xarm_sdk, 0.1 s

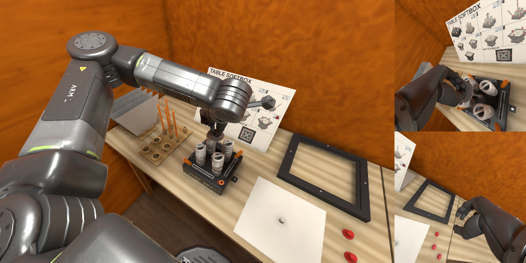R 426 -265 1141, 0 0 -100, 96 -27 0, 20, tips 15 29 124, 24 64 125, 6 64 125, -10 40 66, -21 40 59. L 429 177 1022, -1 2 -100, -77 -64 -1, 6, tips 15 -34 124, 23 -54 125, 6 -56 125, -10 -42 58, -21 -41 52. Base. Head 30 43. Camera 80 41 1395, 60 37 -71, 50 -86 -2
right.set_servo_cartesian([426.2, -264.7, 1140.8, 180.0, 0.0, 74.5])
right.set_gripper_position(175)
right.move_thumb(15.1, 29.3, 124.4)
right.move_index(23.7, 64.1, 125.4)
right.move_middle(6.3, 64.2, 125.0)
right.move_ring(-10.2, 40.3, 65.8)
right.move_little(-21.3, 39.5, 59.0)
left.set_servo_cartesian([429.2, 177.1, 1021.7, -179.4, 1.2, -50.5])
left.set_gripper_position(53)
left.move_thumb(14.6, -34.2, 123.8)
left.move_index(23.3, -54.2, 124.6)
left.move_middle(5.6, -56.3, 125.1)
left.move_ring(-9.8, -42.3, 57.8)
left.move_little(-21.2, -41.0, 52.2)
base.move(0.0, 0.0, 0.0)
head.move(30.3, 43.4)

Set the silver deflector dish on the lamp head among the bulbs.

right.set_servo_cartesian([426.2, -264.8, 1140.7, 180.0, 0.0, 74.5])
right.move_thumb(15.0, 29.4, 124.4)
right.move_ring(-10.3, 40.2, 65.6)
right.move_little(-21.7, 39.6, 58.2)
left.set_servo_cartesian([428.6, 176.8, 1010.8, -179.4, 1.2, -50.5])
left.set_gripper_position(0)
left.move_thumb(14.1, -40.2, 122.0)
left.move_index(23.2, -52.3, 124.2)
left.move_middle(5.5, -51.6, 122.8)
left.move_ring(-10.0, -41.7, 57.6)
left.move_little(-20.8, -41.0, 52.1)
base.move(0.1, -0.2, 0.0)
